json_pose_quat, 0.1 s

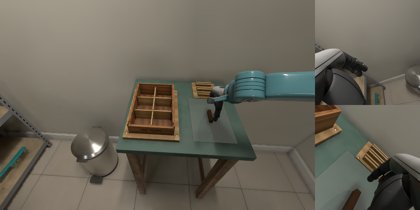R 486 -375 59, 0 0 -100, 92 -40 0, 55, tips 16 -1 125, 15 95 126, 6 44 74. L 438 360 472, 0 0 -100, -100 0 0, 96, tips 15 12 123, 21 -106 124, 4 -106 125. Base. Head -20 46. Camera 196 -28 483, 66 -24 -71, -35 -94 0
{"right": {"position": [0.486, -0.375, 0.059], "rotation": [0.000, -0.838, -0.546, 0.000], "gripper": 0.055, "thumb": [0.016, -0.001, 0.125], "index": [0.015, 0.095, 0.126], "middle": [0.006, 0.044, 0.074]}, "left": {"position": [0.438, 0.360, 0.472], "rotation": [0.001, 0.707, -0.707, 0.000], "gripper": 0.096, "thumb": [0.015, 0.012, 0.123], "index": [0.021, -0.106, 0.124], "middle": [0.004, -0.106, 0.125]}, "base": [0.000, 0.000, 0.000], "head": [-0.355, 0.797]}

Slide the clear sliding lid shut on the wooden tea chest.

{"right": {"position": [0.486, -0.375, 0.045], "rotation": [0.000, -0.838, -0.546, 0.001], "gripper": 0.043, "thumb": [0.016, 0.008, 0.124], "index": [0.015, 0.085, 0.125]}, "head": [-0.354, 0.796]}
